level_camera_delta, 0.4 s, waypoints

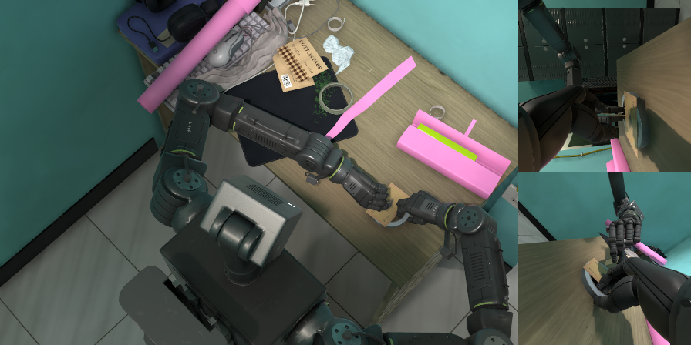R 291 1593 570, -22 96 16, -78 -27 56, 10, tips 13 27 105, 20 49 105, 6 50 105, -9 34 51, -18 34 47. L 233 1552 602, 78 62 12, -32 22 92, 14, tips 12 -23 105, 12 -62 106, 5 -36 62, -8 -34 55, -18 -33 50. Camera 2359, -3 92 40, 100 4 0

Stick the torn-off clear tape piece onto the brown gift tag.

R500500500500500500490t501505499i500497499m500497499r500500500l500500500 L499500493517470488493t501496499i501506499m500500497r500500498l500500498
